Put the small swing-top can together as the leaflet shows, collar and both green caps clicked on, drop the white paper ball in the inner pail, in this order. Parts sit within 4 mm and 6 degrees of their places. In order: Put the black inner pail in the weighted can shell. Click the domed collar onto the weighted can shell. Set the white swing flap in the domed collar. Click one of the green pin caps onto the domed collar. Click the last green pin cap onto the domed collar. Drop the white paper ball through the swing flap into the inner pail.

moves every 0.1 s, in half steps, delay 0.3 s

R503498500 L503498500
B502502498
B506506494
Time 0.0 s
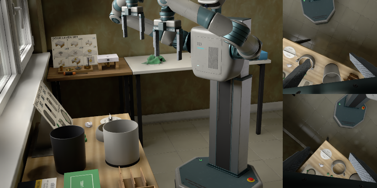C517 R483585776500600500571500429128e459558847 L526593675500600500571500430128e599563653

B512511489
B519517483
L503502495 B526523477
B532529471
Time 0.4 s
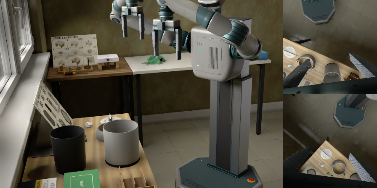C517 R482585776500600500570500429128e460558846 L525593675500600500570500429128e598563652

B537533467
B541537462
B545540459
B549543455
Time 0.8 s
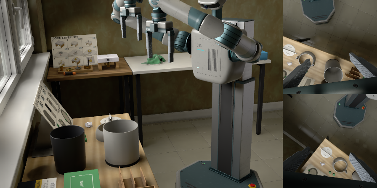C517 R480585769500600500565500424128e462558842 L515593666500600500565500424128e588563640

B553546453
B555548451
B556549450
B557548449
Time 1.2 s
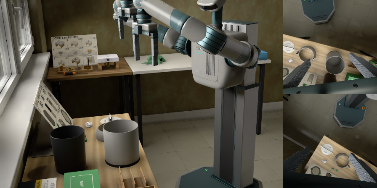C517 R475585760500600500555500417128e466558835 L498593653500600500555500417128e568563620

B556548449
B555547451
B552546453
B550544455
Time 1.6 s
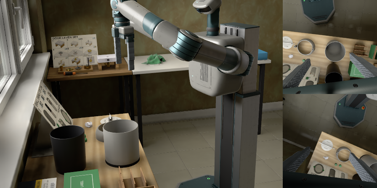C517 R468585749500600500542500409128e470558825 L475593640500600500543500410128e539563597

B546541458
B542537462
B537532466
B532528471
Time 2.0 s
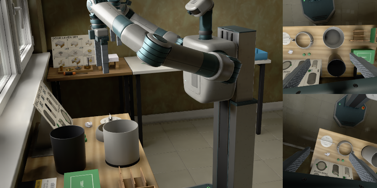C517 R460585740500600500530500405128e472558816 L452593632500600500530500405128e510563580

B526523477
B519518482
B512512488
B506506494
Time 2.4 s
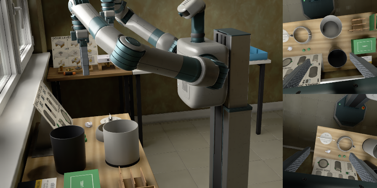C517 R453585735500600500521500402128e473558809 L435593628500600500521500402128e487563571

hold
hold
hold
hold
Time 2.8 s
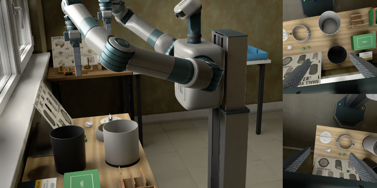C517 R451585734500600500518500402128e473558806 L430593626500600500518500402128e478563567

hold
hold
hold
hold
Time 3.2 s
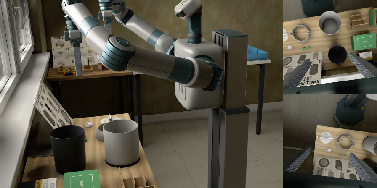C517 R451585734500600500518500402128e473558806 L430593627500600500518500402128e478563568

L485510497500492500460e499494506
L462522492500482500460e500486510
L439540488499468498460e501474520
L423550485497460500460e500466528
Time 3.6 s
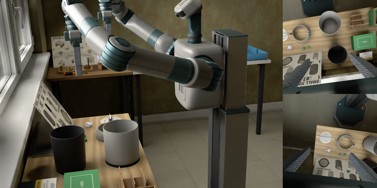C517 R451585734500600500518500402128e472558806 L430593627500600500518500402125e478563568

L418562484497456500464e495470535
L418568484498454501500e483490537
L423578485498452501500e474518534
L431586484498452501500e468538531
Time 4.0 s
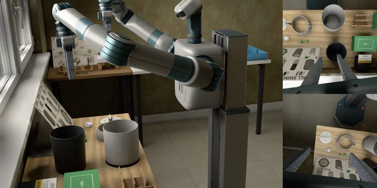C517 R451585734500600500518500402128e472558806 L420600625502600499536498407040e478559570

L440600487497452503500
L450608489497454503500
L464614493498456501500
L477612493498460501500
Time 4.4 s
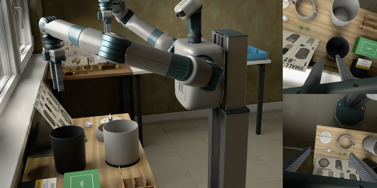C517 R451585734500600500518500402128e473558806 L406614623503600498560497420040e475560576

L489596496498468501500
L497574497498476501500
L502542499
hold
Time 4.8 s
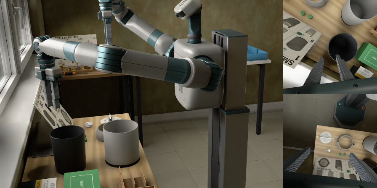C517 R451585734500600500518500402128e473558806 L400633622503600498578496438040e470569578

hold
hold
hold
hold
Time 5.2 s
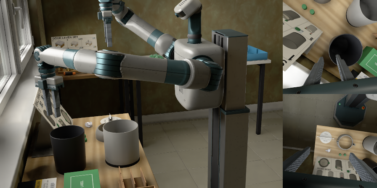C517 R451585734500600500518500402128e473558806 L400640622503600497583496444040e469574577

L503498497
L505496496
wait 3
L503524500
L503550500
L504574499
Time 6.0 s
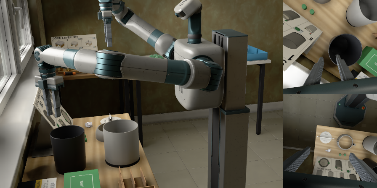C517 R451585734500600500518500402128e473558806 L400640622503600498583496444040e469574577

L503578497
L503570500
L503556500e494526502
L503532500e495516504
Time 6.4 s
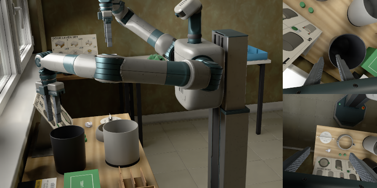C517 R451585734500600500518500402128e473558806 L400649622503600497583496444040e469578576

hold
hold
hold
R502512490500510500460e502494499 L503498497500500500460
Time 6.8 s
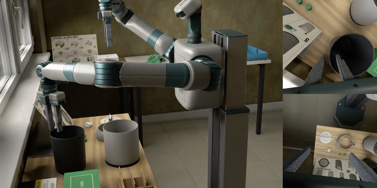C517 R451585734500600500518500402128e473558806 L400658622503600497583496444040e468583575

R500528482500522500460e507486499 L504496499
R501542473500534500460e512480498 L504480499
R500550469500542500460e510478497 L503460500
R499554467500544500500e502486493 L504432499
R499554467500546500500 L507414499
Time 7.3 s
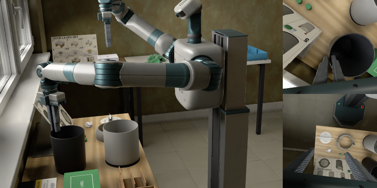C517 R451587733500600500513500401088e473557806 L400658622503600497583496444004e468583575

R499556467498544501500 L511402501
R501556466498544501500 L517396505
R499558467498544501500 L525394505
R500558469500546500500 L532396508
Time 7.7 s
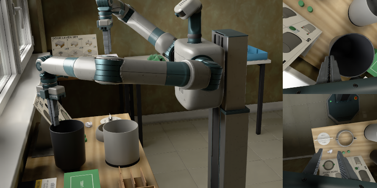C517 R451597728501600500488500401048e474554805 L400649622503600497583496444003e469578576

R502560470500546500500e483504483 L542400510
R500562472500546500500e485504484 L550404514
R501564473500544500500e479514486 L561412515
R500566474498544501500e473524486 L571418517
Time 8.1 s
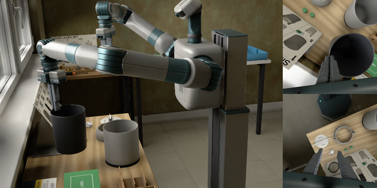C517 R450607723500600500463500407048e472555803 L403632623503600498583496444003e471569576

R501568479498544501500 L580430520
R499572480498544501500 L587440525e532456482
R500574482500546500500 L594452527
R502576483500546500500 L598460526
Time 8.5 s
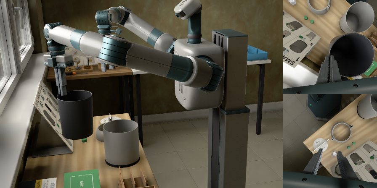C517 R450618718501600500439501420048e468556800 L412617626503600497583496444003e476560573

R503578485500546500500 L601468526
R501580486498544501500e479526486 L602474528
R501584489498544501500e479526486 L604480529
R502586493500544500500 L604488529
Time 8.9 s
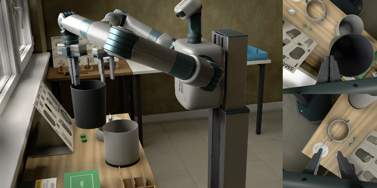C517 R449631715501600500420501440048e464560798 L427608630502600497583497444003e482553569

R502586496500544500500 L597500527e523480487
R503586497501542502500 L583516523
R502574499500536503500 L558526517
R502556499498526501500 L533532509
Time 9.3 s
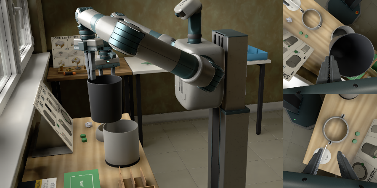C517 R449645713501600500407501463048e461565796 L444604635502600497583497444003e487548565

R502532499498516501500 L515524503
R502514499
hold
hold
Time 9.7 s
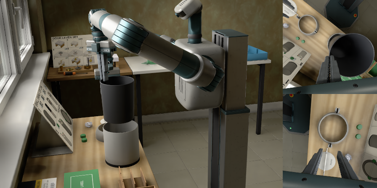C517 R449658713500600500401500484048e458571795 L455608638503600497583496444003e489547563

hold
hold
hold
hold
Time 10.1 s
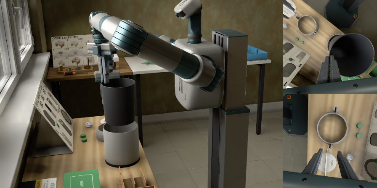C517 R449660713500600500401500487048e457572795 L456610638503600498583496444003e489548563

R503496497
hold
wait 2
R503510500 L502520499
R503526500 L502542499
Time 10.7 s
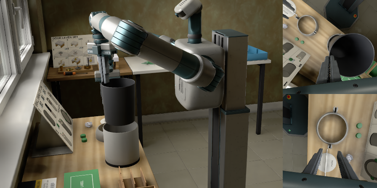C517 R449660713500600500401500487048e457572795 L456610638503600498583496444003e489548563

R501544502e489520493 L503562497
R500556500 L502570499
R500564500 L503580497e481538495
R503568500 L503592500e478544495
R503564500500500500500 L504602499e476550496
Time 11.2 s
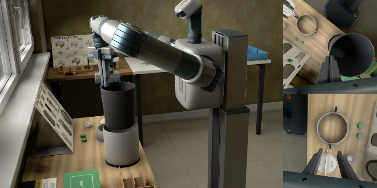C517 R449664713500600500401500487048e456574795 L456615638503600498583496444003e488551562

R503556500 L503606500e473558496
R502546499 L503604497e475560497
R502538499 L503598497e476558499
R502532499 L504580499e480548501
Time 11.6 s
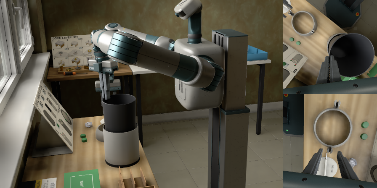C517 R449675713500600500401500487048e454580793 L456631638503600497583496444003e484558561

R503526500 L504562499
R503518500 L503546500
L502538499
L503524500
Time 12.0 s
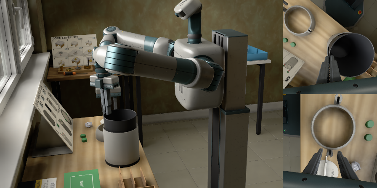C517 R449683713500600500401500487048e452584792 L456648638503600497583496444003e481567560

R502498499 L503512500
hold
hold
R502498499500500500460 L502500499500498500537
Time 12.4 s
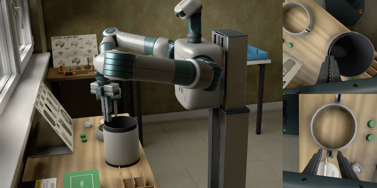C517 R449685713500600500401500487048e452586792 L456655638503600498583496444003e479572560

R502498499500500500460
R502498499500500500461
L503498500500500500500
R503494500 L503494500
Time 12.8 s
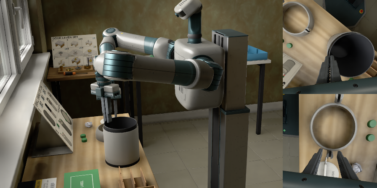C517 R449685713500600500401500487039e452586792 L456656638503600497583496444009e479572560

R503470500 L503482500
R502440499 L502468496
R503404497 L497450490500498500500
R503380495e521430506 L492442478500494500500
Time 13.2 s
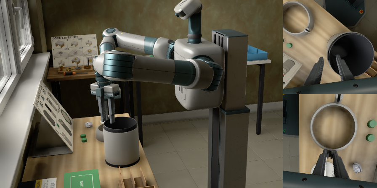C517 R449685713500600500401500487020e452586792 L456656638503600497583496445040e479572561

R507366487e522418498 L482440463500488500500
R509362477 L473446447500482500500
R514364460502498499500 L467456434500478500500e533486465
R517370445 L461462426500476500500e533490465
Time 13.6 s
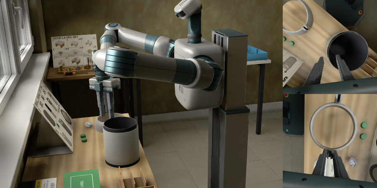C517 R449669713500600500401500487020e454579794 L455648636503600497584496446040e481569559

R522384425 L459466425500476500500e532492466
R526398409 L459468425500476500500
R532418394 L461466426498476501500
R535438381e478444384 L461466426498476501500
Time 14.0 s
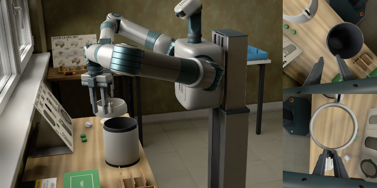C517 R451647706500600500401500486020e457564790 L448640625504600498590496457040e487565554

R539458373498498501500e478454371 L461466426498476501500
R539472368e480462364 L461468426500476500500
R542482365497498500500e482472360 L462468428500476500500
R541488366e487480361 L462468431498478501500
